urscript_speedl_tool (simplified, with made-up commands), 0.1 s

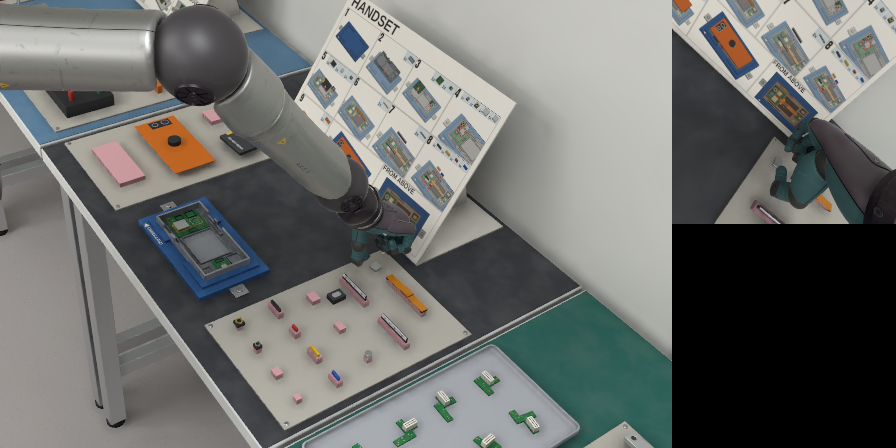R 130 951 1052, -1 100 -1, 72 1 69, 12, tips 18 28 106, 17 67 107, 6 43 74, -10 40 66, -21 39 60. Base. Camera 979, 5 64 76, 100 -7 0

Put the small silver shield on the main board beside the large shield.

speedl(in_tool([-0.001, 0.003, 0.004, 0.00, 0.00, 0.00]), a=5)
rq_move(223)
set_thumb([0.000, 0.000, 0.000])
set_index([0.000, 0.000, 0.000])
set_middle([0.000, 0.000, 0.000])
set_ring([0.000, 0.000, 0.000])
set_little([0.000, 0.000, 0.000])
set_base([0.000, 0.000, 0.00])
